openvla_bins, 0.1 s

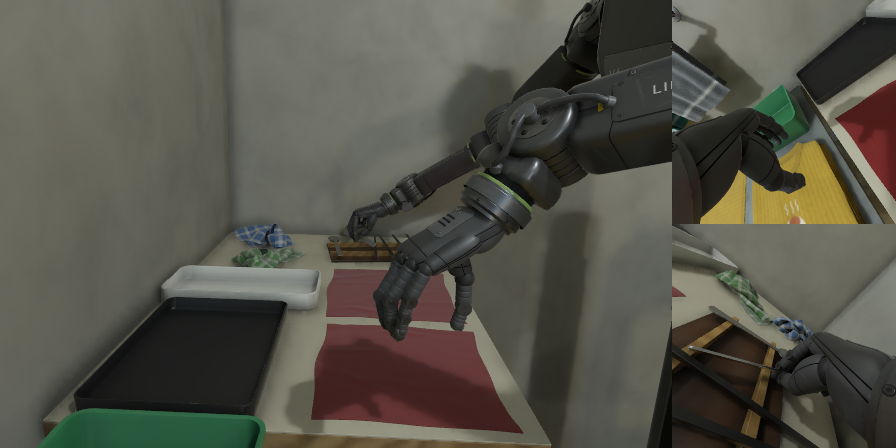R 57 41 1324, -32 94 12, -95 -32 -4, 0, tips 12 42 101, 20 40 104, 4 42 103, -8 36 47, -18 34 43. L 87 94 475, -2 97 24, 99 -1 12, 50, tips 12 -8 104, 18 -71 106, 3 -71 105, -10 -71 102, -23 -73 92. Base. Camera 373, 2 -97 -24

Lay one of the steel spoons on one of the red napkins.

128 126 128 128 128 128 0 128 128 128 128 128 128 128 128 128 128 128 128 128 128 128 128 128 128 128 128 128 159 128 128 128 128 128 128 128 128 128 128 128 128 128 128 128 128 128 128
